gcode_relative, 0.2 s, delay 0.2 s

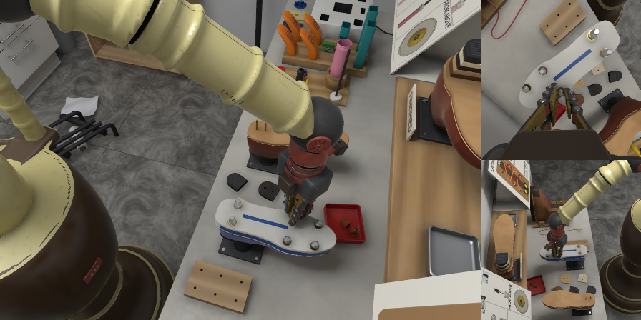R 602 252 189, 1 0 -100, -86 51 0, 15. Camera 634 -109 854, -23 54 -81, 92 39 -1

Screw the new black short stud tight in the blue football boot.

G91 G1 X-0.1 Y0.3 Z-0.2 A-0.1 B0.1 C-1.4 S30.1
